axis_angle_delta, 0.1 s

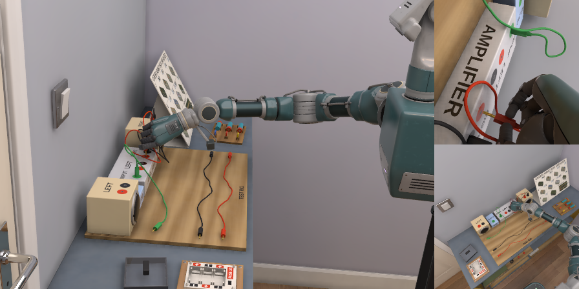R 768 -265 96, 81 -28 -52, 32 95 -1, 0, tips 18 38 105, 18 60 107, 6 45 63, -10 43 56, -22 41 51. Base. Camera 379 1306 776, 10 -92 -38, -99 -13 6

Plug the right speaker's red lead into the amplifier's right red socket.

position: 0.2 0.0 -0.3; thumb: 0.0 0.4 -0.2; index: 0.1 -0.4 -0.2; middle: 0.0 0.0 0.1; ring: 0.0 0.0 0.0; little: 0.1 0.0 0.0
base: 0.0 0.0 0.0
